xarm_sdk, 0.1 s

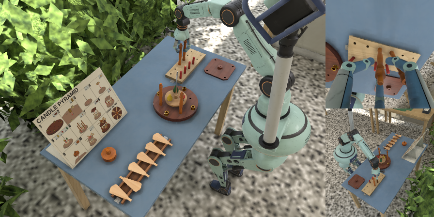R 560 -156 143, 0 0 -100, -26 -96 0, 31, tips 0 -23 147, 21 12 147, -20 12 147. Base. Camera -79 1065 1186, 34 -55 -76, -84 -54 1
arm.set_servo_cartesian([559.7, -155.7, 142.9, 179.8, -0.1, -15.3])
arm.set_gripper_position(184)
arm.move_thumb(0.0, -22.9, 146.9)
arm.move_index(20.7, 12.1, 147.0)
arm.move_middle(-20.2, 11.6, 146.5)
base.move(0.0, 0.0, 0.0)

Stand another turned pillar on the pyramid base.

arm.set_servo_cartesian([559.7, -155.7, 127.9, 179.8, -0.2, -15.3])
arm.set_gripper_position(187)
arm.move_index(20.0, 11.5, 146.1)
arm.move_middle(-20.2, 11.6, 145.8)
